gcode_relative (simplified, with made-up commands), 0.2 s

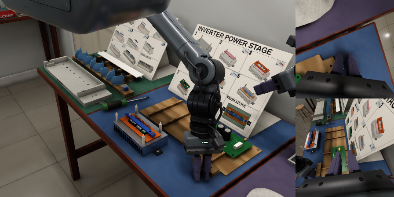R 462 -166 207, 12 76 -64, 99 -16 0, 22. L 230 -137 15, -18 -19 -96, -75 66 0, 15. Base. Camera -281 -431 601, 62 60 -51, 70 -72 -1

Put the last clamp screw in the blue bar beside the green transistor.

T2 G91 G1 X0.8 Y0.2 Z1.1 A0.0 B0.0 C0.0 S15.2
